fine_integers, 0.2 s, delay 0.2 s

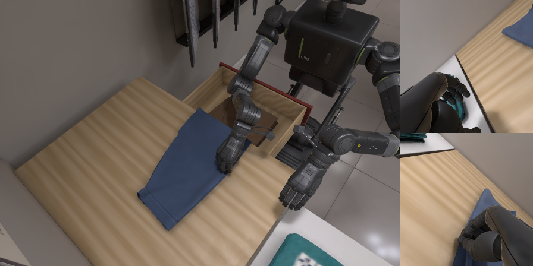R 672 -19 191, 17 1 -98, 98 6 17, 0, tips 13 53 121, 22 52 125, 3 51 125, -12 48 121, -27 50 109. L 670 212 288, 17 -2 -98, -98 10 -17, 55, tips 15 -12 124, 21 -81 126, 4 -82 126, -13 -83 122, -28 -85 110. Base. Camera 1080 252 1110, -41 -41 -81, -64 77 -6
67160,-1856,19104,20681,21952,1910,0,1336,5315,12057,2177,5231,12484,283,5126,12457,-1243,4797,12129,-2749,4985,10937,66979,21189,28797,-20225,22411,-1949,5482,1452,-1202,12445,2147,-8145,12569,396,-8224,12550,-1291,-8272,12155,-2808,-8497,10962,0,0,0

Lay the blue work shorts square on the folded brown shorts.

67503,-4009,22010,20894,22176,1710,604,1491,3475,12428,2131,5916,12524,350,5812,12487,-1244,5879,12173,-2842,6122,10939,67649,18950,28149,-20329,22529,-1814,5522,1457,-1180,12444,2142,-8090,12570,400,-8157,12554,-1286,-8216,12158,-2799,-8494,10963,-21,-7,-2
